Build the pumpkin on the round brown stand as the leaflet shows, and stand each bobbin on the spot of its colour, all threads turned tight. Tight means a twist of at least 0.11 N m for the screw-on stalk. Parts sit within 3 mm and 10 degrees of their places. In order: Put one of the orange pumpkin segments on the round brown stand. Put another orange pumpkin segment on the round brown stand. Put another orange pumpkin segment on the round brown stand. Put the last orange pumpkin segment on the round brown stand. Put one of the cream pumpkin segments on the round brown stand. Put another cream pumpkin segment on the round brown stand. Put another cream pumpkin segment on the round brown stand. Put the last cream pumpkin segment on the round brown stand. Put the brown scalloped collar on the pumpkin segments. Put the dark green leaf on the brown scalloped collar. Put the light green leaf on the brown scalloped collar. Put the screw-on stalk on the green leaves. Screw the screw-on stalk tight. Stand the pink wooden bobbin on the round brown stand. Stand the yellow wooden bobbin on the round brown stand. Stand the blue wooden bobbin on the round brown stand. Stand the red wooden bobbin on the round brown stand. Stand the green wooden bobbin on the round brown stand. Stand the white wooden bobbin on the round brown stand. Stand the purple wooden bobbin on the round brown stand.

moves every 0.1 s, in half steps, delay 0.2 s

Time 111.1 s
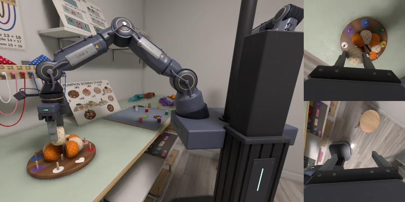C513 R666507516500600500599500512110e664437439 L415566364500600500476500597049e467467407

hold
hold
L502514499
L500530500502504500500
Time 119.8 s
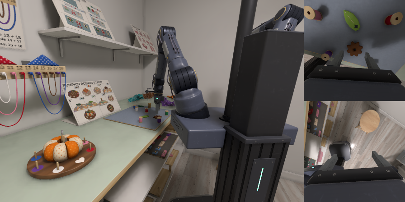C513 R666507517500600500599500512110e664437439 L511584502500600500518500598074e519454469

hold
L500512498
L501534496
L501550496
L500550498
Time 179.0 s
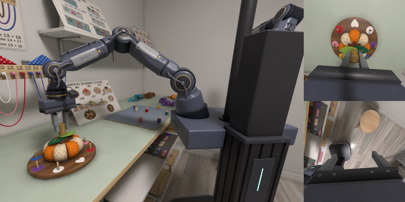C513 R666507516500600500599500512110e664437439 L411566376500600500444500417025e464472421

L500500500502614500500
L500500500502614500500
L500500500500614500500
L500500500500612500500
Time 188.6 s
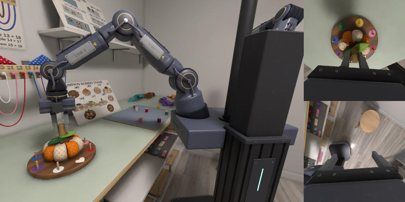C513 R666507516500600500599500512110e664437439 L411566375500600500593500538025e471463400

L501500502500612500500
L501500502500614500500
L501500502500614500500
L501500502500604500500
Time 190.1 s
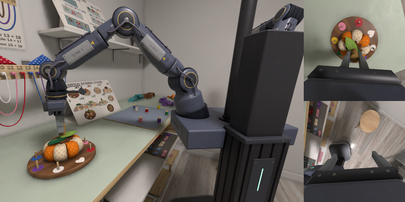C513 R666507516500600500599500512110e664437439 L411566376500600500545500410030e473463392

L500496498500492500500
L500498498500456500500
L500498500500416500500
L502498500500390500500
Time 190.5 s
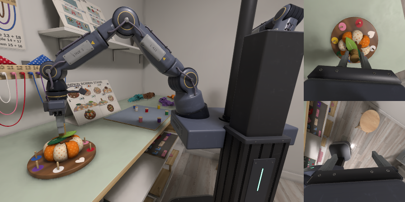C513 R666507516500600500599500512110e664437439 L411566376500600500548500413035e473463392

L502498500500386500500
L502498499500386500500
L500498498500388500500
L500498498500388500500
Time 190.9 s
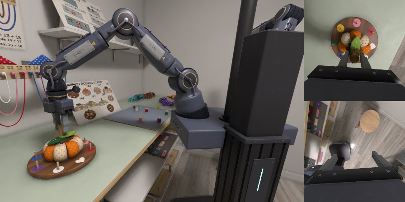C513 R666507516500600500599500512110e664437439 L411566376500600500595500469035e472463396

L502500500500388500500
L502500500500388500500
L502498499500388500500
L502498499500388500500
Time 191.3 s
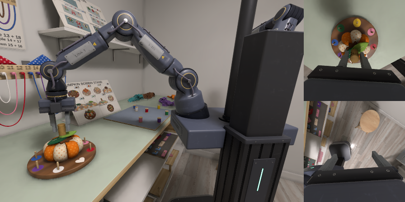C513 R666507516500600500599500512110e664437439 L411566376500600500589500546035e470463400

L502498499500388500500
L502500500500388500500
L500498500500388500500
L500498498500388500500
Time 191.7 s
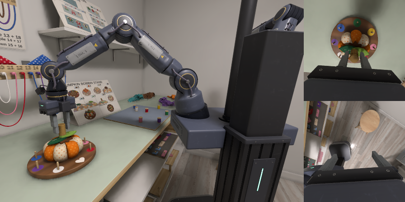C513 R666507516500600500599500512110e664437439 L411566376500600500529500596035e469464405

L502498499500388500500
L502500499500388500500
L502500500500386500500
L502498499500390500500
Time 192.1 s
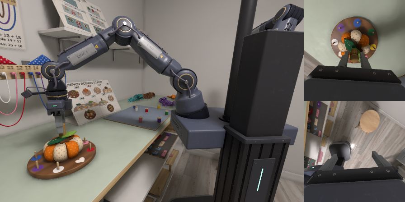C513 R666507516500600500599500512110e664437439 L411566376500600500451500587035e468465409

L502498499500390500500
L502498499500388500500
L500498500500388500500
L500498500500390502500
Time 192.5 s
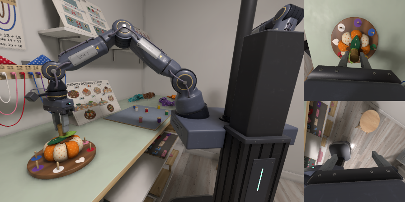C513 R666507516500600500599500512110e664437439 L411566376500600500404500526035e466467413

L500500498500386502500
L502500499500386500500
L502498499500388500500
L502498500500388500500
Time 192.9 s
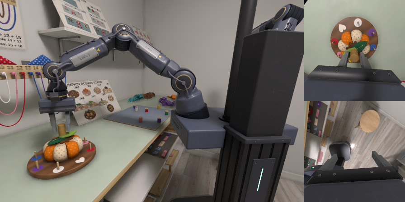C513 R666507516500600500599500512110e664437439 L411566376500600500414500449035e465470418

L502498499500394500500
L502498499500430500500
hold
hold
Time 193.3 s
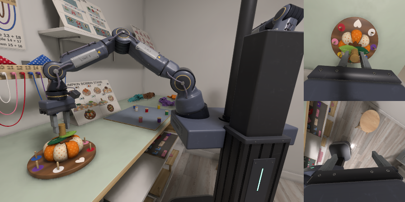C513 R666507516500600500599500512110e664437439 L411566376500600500471500404035e463473422

hold
L500498498500500500466
hold
hold
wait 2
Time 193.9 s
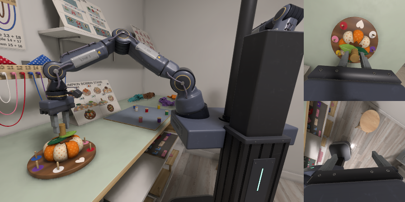C513 R666507516500600500599500512110e664437439 L411566376500600500476500403035e463473423

hold
L502500499500524500500
L502500499500566500500
L502500499500598500500
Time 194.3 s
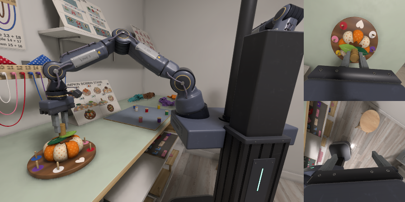C513 R666507516500600500599500512110e664437439 L411566376500600500475500403025e463473423

L502500499500612500500
L502500499500612500500
L502500499502612500500
L502500499502612500500
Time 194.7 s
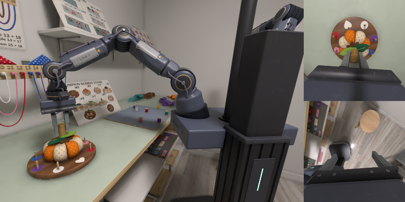C513 R666507516500600500599500512110e664437439 L411566376500600500419500441025e464471419

L502500499500614500500
L500500498500614500500
L500500498500612500500
L500500498500612500500
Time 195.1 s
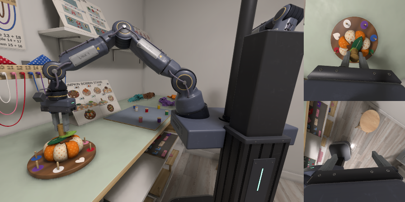C513 R666507516500600500599500512110e664437439 L411566376500600500401500516025e466468415

L500500498500614500500
L500500498500612500500
L500500498500614500500
L500500500500614500500
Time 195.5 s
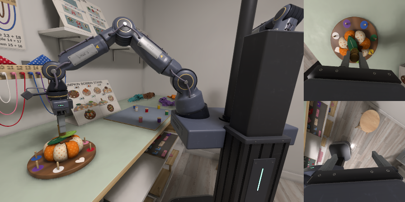C513 R666507516500600500599500512110e664437439 L411566376500600500442500582025e467466410

L498500500500612500500
L498500500500614500500
L498500500500612500500
L500500500500612500500
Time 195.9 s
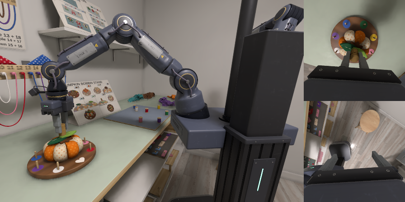C513 R666507516500600500599500512110e664437439 L411566376500600500518500598025e469464406

L500500500500610500500
L500500502500614500500
L500500502500614500500
L500500502500612500500
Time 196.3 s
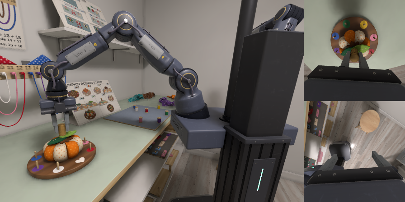C513 R666507516500600500599500512110e664437439 L411566376500600500583500556025e470463401

L500500502500610500500
L500500502500612500500
L501500502500614500500
L501500502500614500500
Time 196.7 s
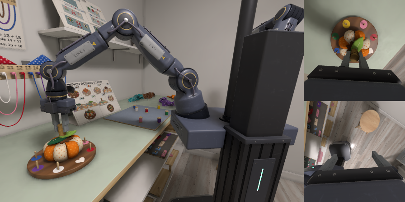C513 R666507516500600500599500512110e664437439 L411566375500600500598500480025e471463397

L501500502500612500500
L502500500500590500500
L502500500500548500500
hold
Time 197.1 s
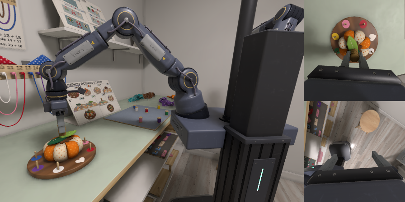C513 R666507516500600500599500512110e664437439 L411566376500600500555500416025e473463393

hold
L502500500500498500510
hold
hold
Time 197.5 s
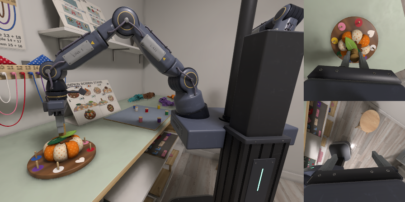C513 R666507516500600500599500512110e664437439 L411566376500600500544500410025e473463391

hold
hold
L502498499500500500500
L502498499500494500500
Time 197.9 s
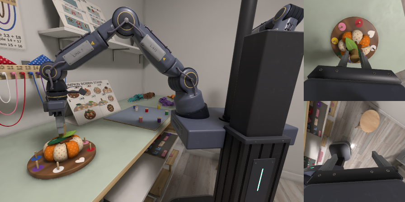C513 R666507516500600500599500512110e664437439 L411567376500600500545500410035e473463391

L502498499500456500500
L500498500500416500500
L500498500500392500500
L502498500500388500500
L502498499500386500500
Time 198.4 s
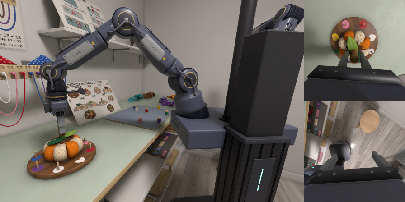C513 R666507516500600500599500512110e664437439 L411567376500600500569500427035e472463393

L502498499500386500500
L500498498500388500500
L502498500500388500500
L502498500500388500500
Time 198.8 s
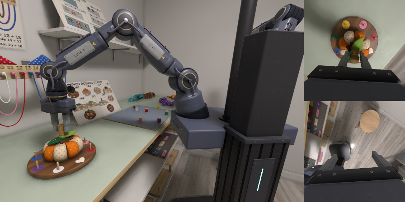C513 R666507516500600500599500512110e664437439 L411567376500600500600500498035e471463398

L502500499500390500500
L502500499500388500500
L500498498500390500500
L502498500500386500500
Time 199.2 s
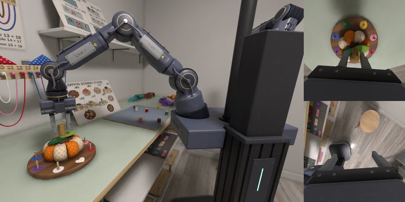C513 R666507516500600500599500512110e664437439 L411567376500600500571500571035e470463402

L502498500500386500500
L502498499500388500500
L500498498500388500500
L500500498500386500500
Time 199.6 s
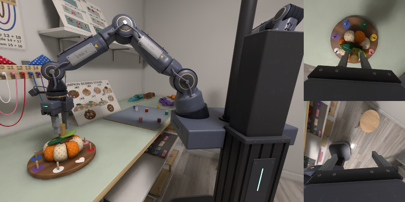C513 R666507516500600500599500512110e664437439 L411567376500600500500500600035e468465407

L502500500500390500500
L502498499500388500500
L502498499500386500500
L500498498500388500500
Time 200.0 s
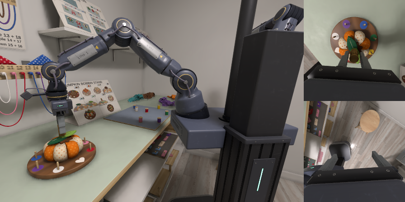C513 R666507516500600500599500512110e664437439 L411567376500600500429500570035e467466411

L502498500500388500500
L502498500500388502500
L502500499500388502500
L502500499500388500500
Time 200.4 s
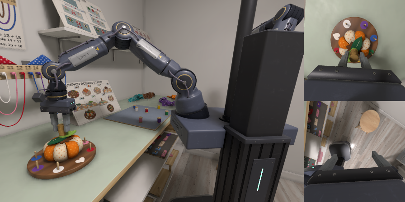C513 R666507516500600500599500512110e664437439 L411566376501600500400501497035e465469416

L500498498500386500500
L500498500500388500500
L502498499500396500500
L502498499500432500500
